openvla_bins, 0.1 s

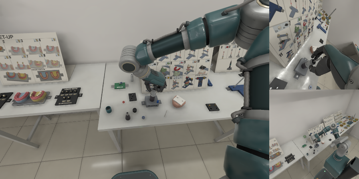R 96 -2 528, 5 65 76, 99 -14 6, 26, tips 15 27 124, 24 68 125, 6 68 125, -10 40 65, -21 39 59. Base. Head -6 49. Camera 517, 0 -66 -75

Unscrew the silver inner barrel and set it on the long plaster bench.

128 129 130 128 128 128 71 128 128 128 128 128 128 128 128 128 128 128 128 128 128 128 128 128 128 128 128
